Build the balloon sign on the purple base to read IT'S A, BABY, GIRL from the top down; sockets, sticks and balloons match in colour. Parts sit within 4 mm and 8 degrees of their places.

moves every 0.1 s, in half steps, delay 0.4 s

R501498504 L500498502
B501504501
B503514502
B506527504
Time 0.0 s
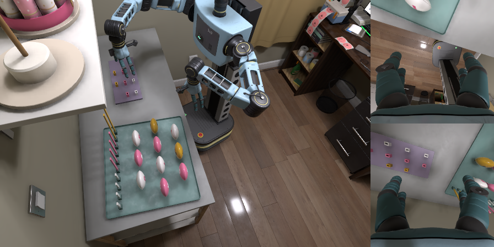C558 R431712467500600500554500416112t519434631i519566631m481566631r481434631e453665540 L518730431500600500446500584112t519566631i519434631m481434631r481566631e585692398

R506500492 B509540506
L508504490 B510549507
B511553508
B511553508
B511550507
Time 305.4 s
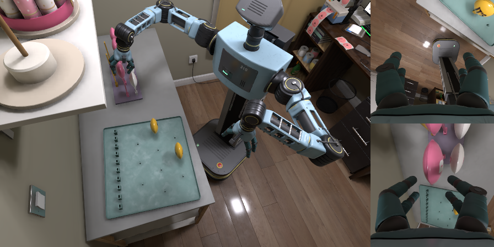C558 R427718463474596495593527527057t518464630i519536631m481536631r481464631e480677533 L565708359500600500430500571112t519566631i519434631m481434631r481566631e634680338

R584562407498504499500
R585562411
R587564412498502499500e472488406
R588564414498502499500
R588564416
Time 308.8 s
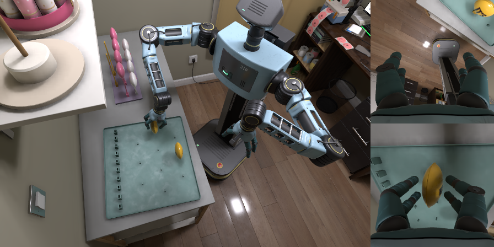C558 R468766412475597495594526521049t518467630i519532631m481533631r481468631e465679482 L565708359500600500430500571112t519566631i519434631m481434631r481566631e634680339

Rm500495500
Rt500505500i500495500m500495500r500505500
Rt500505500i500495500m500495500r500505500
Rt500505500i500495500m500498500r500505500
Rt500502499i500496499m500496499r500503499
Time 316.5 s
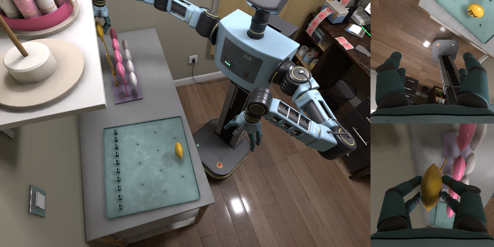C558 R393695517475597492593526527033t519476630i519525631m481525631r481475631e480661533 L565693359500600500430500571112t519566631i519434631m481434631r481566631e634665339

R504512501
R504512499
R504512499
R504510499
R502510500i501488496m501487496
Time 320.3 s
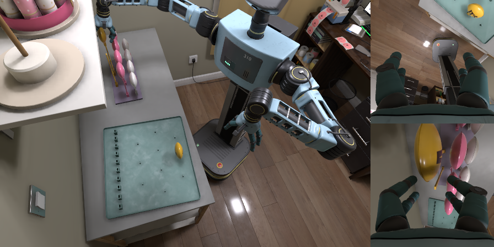C558 R401701503476597494593525527056t519464631i519536631m481536631r481464631e483663536 L565693359500600500430500571112t519566631i519434631m481434631r481566631e634665339

R576536390500500498500
R577536390500500498500
R580536393501502498500
R582538393
R583538395e467486451 Le500500498
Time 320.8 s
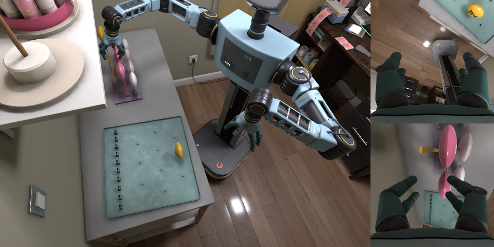C558 R415708478477597496594523527056t519464631i519536631m481536631r481464631e482663535 L565693359500600500430500571112t519566631i519434631m481434631r481566631e634665338

R583538395e466484440
R584538398500502498500e465480435
R584538400
R586538400
R586538400
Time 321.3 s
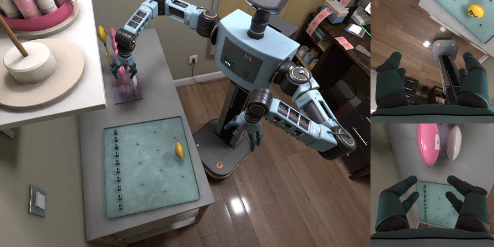C558 R432717454478597497594522526056t519464631i519536631m481536631r481464631e476662527 L565693359500600500430500571112t519566631i519434631m481434631r481566631e634665339

R587540402498500499500
R587540404
R589540403496502501500
R592540405e492504387
R592540405
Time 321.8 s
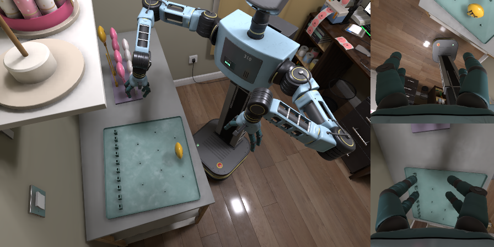C558 R450725431478598498594522525056t519464631i519536631m481536631r481464631e468659510 L565693359500600500430500571112t519566631i519434631m481434631r481566631e633665338

R590540407498500500500
R593540409498502500500
R593540411496502501500
R593540411
R592540413494500501500
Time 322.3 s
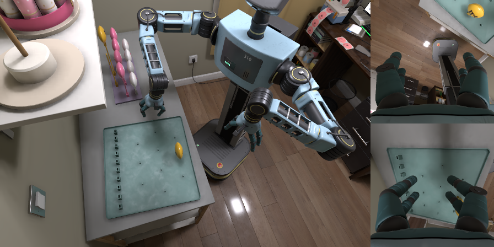C558 R469735410477597498595523524056t519464631i519536631m481536631r481464631e465660486 L565693359500600500430500571112t519566631i519434631m481434631r481566631e633665338

R591538417e554526396
R584536423495500503500e559526407 Le500496498
R574530432
R562526445497502503500
R542518463
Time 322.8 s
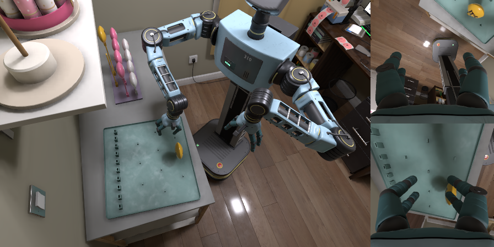C558 R490744389476597497595524522056t519464631i519536631m481536631r481464631e471666460 L565693359500600500430500571112t519566631i519434631m481434631r481566631e633665338

R524510480
R510504491
hold
hold
hold
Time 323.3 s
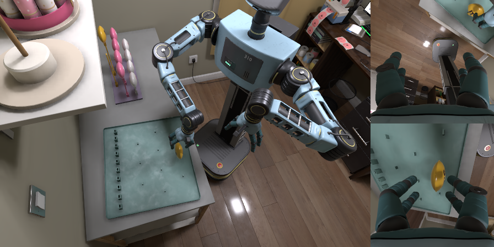C558 R504750376474597495594526521056t519464631i519536631m481536631r481464631e483671443 L566693359500600500430500571112t519566631i519434631m481434631r481566631e634665339

hold
hold
R497500505
R496500507
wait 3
R499510502
